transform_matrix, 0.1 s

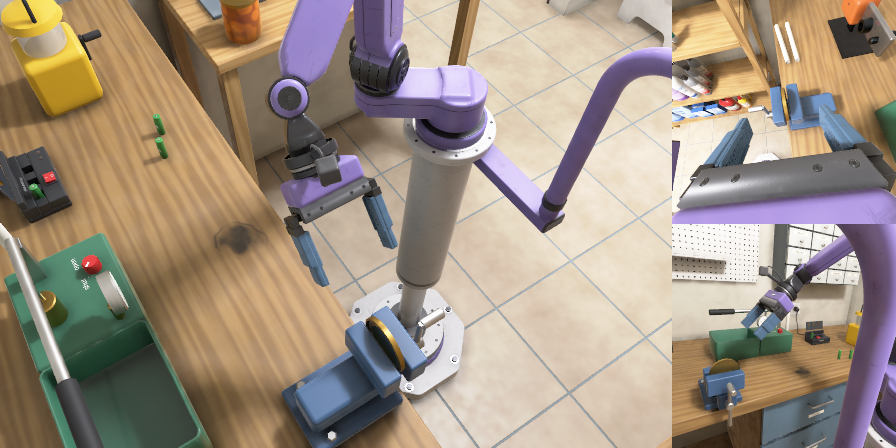R 344 206 238, 0 70 -71, 100 0 0, 94. Camera 572 535 910, -29 -47 -83, -85 53 -1
matrix: 0.002 1.000 0.002 0.344 0.709 -0.003 0.705 0.206 0.705 0.000 -0.709 0.238; gripper: 0.094

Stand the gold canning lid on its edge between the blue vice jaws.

done
